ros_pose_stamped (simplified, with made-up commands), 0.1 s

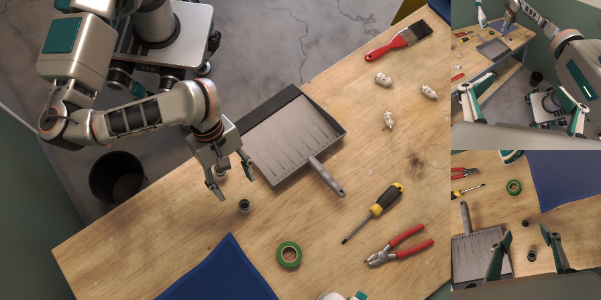R 480 -696 122, 32 -33 -89, -71 -70 0, 72. L 450 63 362, -25 -78 -57, -95 30 1, 144. Camera 540 -928 1038, -10 32 -94, 98 18 -4
right_pose: {position: {x: 0.4797, y: -0.6958, z: 0.1220}, orientation: {x: 0.896, y: -0.376, z: 0.218, w: 0.090}}
right_gripper: {position: 0.0722}
left_pose: {position: {x: 0.4495, y: 0.0632, z: 0.3616}, orientation: {x: 0.525, y: -0.713, z: 0.272, w: 0.376}}
left_gripper: {position: 0.1440}

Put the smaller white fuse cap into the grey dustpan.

right_pose: {position: {x: 0.4811, y: -0.6956, z: 0.1199}, orientation: {x: 0.896, y: -0.376, z: 0.219, w: 0.090}}
left_pose: {position: {x: 0.4497, y: 0.0632, z: 0.3614}, orientation: {x: 0.525, y: -0.713, z: 0.272, w: 0.376}}
